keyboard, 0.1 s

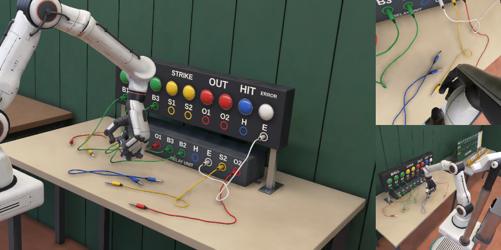R -208 639 1660, -68 74 -2, 70 63 -33, 24, tips 23 35 154, 24 98 157, 9 62 105, -14 57 94, -30 56 85. Base. Camera 755, 2 30 95, 100 -7 0

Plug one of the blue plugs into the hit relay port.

> d6 f3 k3 e5 l3 x1
